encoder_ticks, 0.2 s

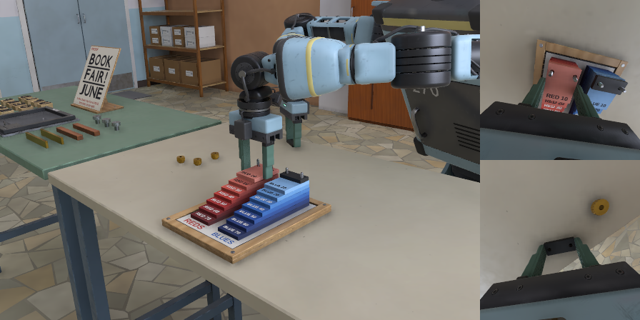R joints 125 76 -117 137 -102 77 71, 332 -324 14, 0 -1 -100, -18 -98 1, 55. L joints 118 0 -99 53 97 -85 72, 601 -6 77, 0 -1 -100, -33 94 -1, 55. Torso joints 424. Base. Camera 994 852 434, -36 -87 -33, -92 40 -5
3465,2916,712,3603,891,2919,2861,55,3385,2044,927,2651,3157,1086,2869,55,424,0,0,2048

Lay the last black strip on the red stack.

3484,2912,688,3603,891,2912,2863,40,3381,2044,925,2650,3157,1090,2869,40,425,0,0,2048
